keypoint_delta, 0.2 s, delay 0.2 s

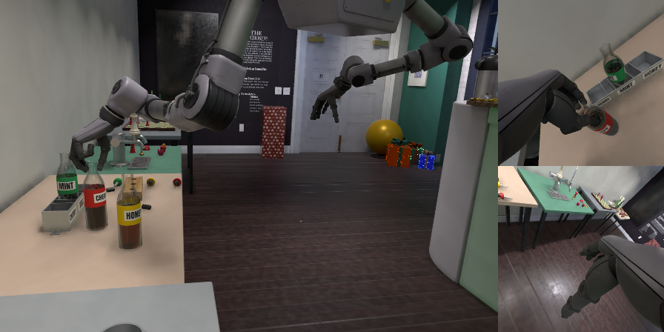R 307 148 1444, 0 100 0, -63 0 78, 96, tips 15 -12 123, 26 105 124, 5 106 125, -16 106 122, -40 102 103. L -416 248 949, 0 100 0, 98 0 18, 19, tips 15 -28 124, 22 -63 125, 5 -62 125, -11 -40 59, -27 -38 54. Base. Camera 1188, 1 24 97, 100 -3 0

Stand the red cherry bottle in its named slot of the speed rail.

R499500500 L496441501486500496516500501t506459480i498523490m500521489r500499497l500499497 B500500500
